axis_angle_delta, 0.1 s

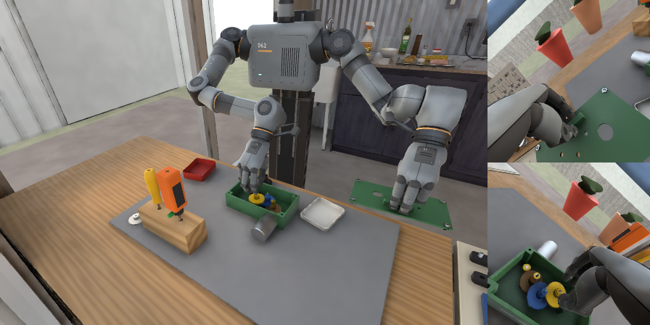R 588 90 93, -1 0 -100, 99 -16 -1, 23, tips 16 27 124, 25 66 125, 6 66 124, -13 41 67. L 615 446 163, 0 0 -100, -99 16 0, 6, tips 18 -37 124, 25 -60 124, 6 -58 124, -13 -38 60. Camera 1143 325 548, -76 -38 -53, -42 91 -4

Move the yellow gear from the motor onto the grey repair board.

right position: 0.0 0.0 -2.3; rotation: 0.91 0.42 -0.08 0.4; thumb: 0.0 0.0 0.0; index: 0.0 -0.1 0.0; middle: 0.0 -0.1 0.0; ring: 0.0 0.0 -0.1
left position: 0.0 0.0 0.1; rotation: 0.32 0.95 0.01 0.1; gripper: 0.0; thumb: 0.4 -3.0 -1.3; index: -0.1 1.4 -0.6; middle: 0.0 1.4 -0.7; ring: 0.0 0.0 0.0
